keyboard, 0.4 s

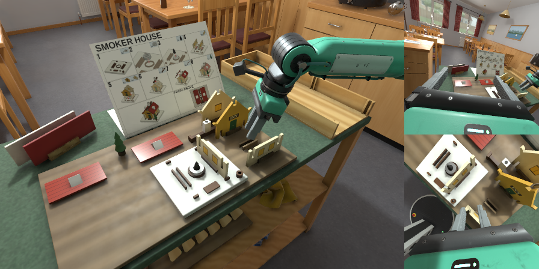R 124 398 493, -30 96 1, 1 0 100, 28. L -258 207 100, -23 7 97, 97 -8 23, 110. Base. Camera 525, 0 64 77, 100 1 0

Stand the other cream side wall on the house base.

R> d31 f2 w11 q16
